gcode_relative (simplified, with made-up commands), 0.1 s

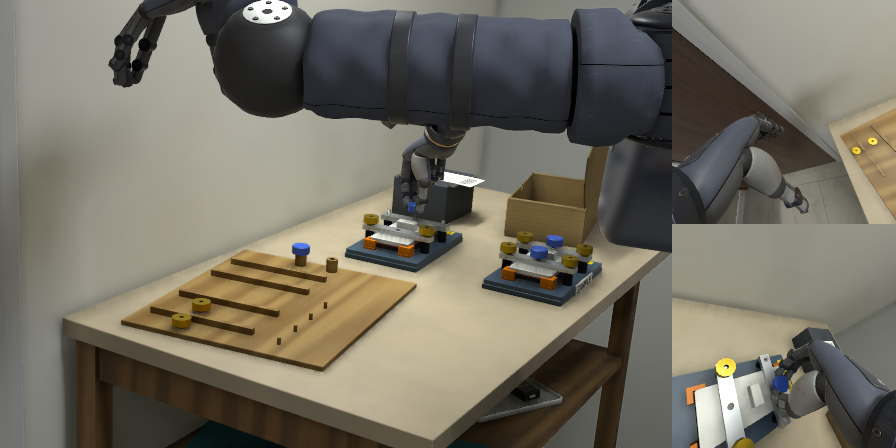R 469 -640 73, 0 -2 -100, 56 -83 1, 20, tips 16 28 124, 24 63 125, 7 64 125, -10 43 56, -22 42 51. L 610 -2 358, 0 0 -100, -100 0 0, 96, tips 15 12 123, 21 -106 124, 4 -106 125, -13 -107 122, -28 -104 102. Base. Camera 72 1142 578, 28 -92 -29, -95 -30 6

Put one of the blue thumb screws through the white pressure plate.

T1 G91 G1 X0.0 Y-0.2 Z1.7 A0.0 B0.0 C0.0 S5.5
